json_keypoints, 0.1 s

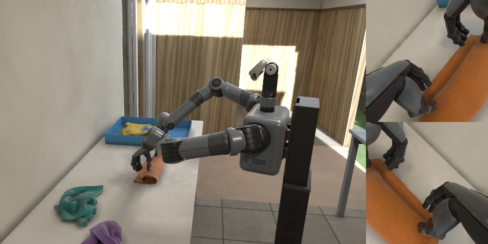R 685 -139 862, -13 -2 -99, 87 48 -13, 32, tips 17 22 123, 26 71 124, 6 71 124, -15 71 121. L 645 26 860, -14 -3 -99, -99 5 14, 32, tips 16 -23 123, 26 -71 125, 6 -71 125, -15 -72 121. Base. Camera -96 1387 1605, 34 -89 -30, -93 -37 3
{"right": {"points": [701.0, -136.0, 980.4, 662.2, -150.9, 864.9, 707.4, -126.1, 858.2], "thumb": [17.0, 22.3, 123.4], "index": [25.7, 70.7, 124.3], "middle": [5.6, 70.9, 124.1], "ring": [-14.8, 71.3, 121.2]}, "left": {"points": [661.7, 29.0, 978.3, 619.1, 27.1, 863.2, 670.3, 24.4, 855.9], "thumb": [16.4, -22.8, 123.4], "index": [25.7, -71.0, 124.7], "middle": [5.6, -71.1, 124.7], "ring": [-14.8, -71.8, 121.1]}, "base": [0.0, 0.0, 0.000]}

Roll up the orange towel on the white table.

{"right": {"points": [694.7, -136.8, 991.8, 662.2, -149.6, 874.2, 707.3, -124.9, 870.3], "thumb": [17.1, 22.4, 123.4], "index": [25.4, 71.0, 124.4], "middle": [5.6, 70.8, 123.9], "ring": [-14.2, 70.6, 121.2]}, "left": {"points": [654.5, 27.1, 989.7, 617.9, 27.3, 872.5, 669.6, 24.7, 867.9], "thumb": [16.5, -22.6, 123.4], "index": [25.5, -71.1, 124.7], "middle": [5.6, -71.3, 124.8], "ring": [-14.8, -70.8, 121.1]}, "base": [-0.1, 0.0, 0.000]}
